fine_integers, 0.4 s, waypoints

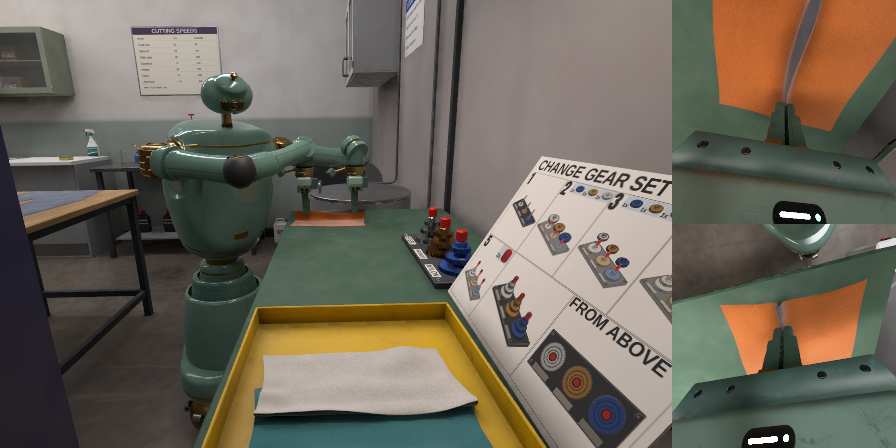R 364 143 36, 0 0 -100, -70 71 0, 2. L 487 264 38, 0 1 -100, -71 71 0, 2. Base. Camera 1299 -706 322, -66 71 -26, 73 68 -1
36374,14255,3624,-11910,29024,4,203,48724,26437,3774,-11994,29005,85,206,0,0,0

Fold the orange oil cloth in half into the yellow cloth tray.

36374,14255,1624,-11906,28997,42,0,48724,26437,1974,-11988,28995,146,0,-6,-5,11
